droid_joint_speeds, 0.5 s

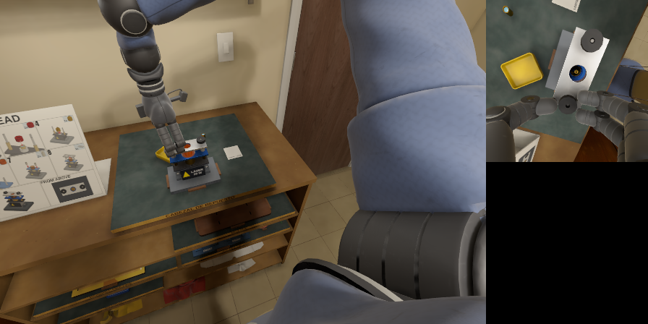R joints 129 33 -122 120 -66 23 -8, 653 -152 169, 0 0 -100, -100 0 0, 27, tips 0 -26 159, 15 24 160, -15 24 160. Torso joints 629. Base. Camera 123 -52 587, 58 -41 -70, -57 -82 0

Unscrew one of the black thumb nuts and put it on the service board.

[-0.08, 0.04, 0.11, 0.00, -0.10, -0.03, 1.77, 0.82, 0.000, 0.000, 0.000, 0.000, 0.000, 0.000, 0.000, 0.000, 0.000, 0.001, 0.000, 0.000, 0.000]
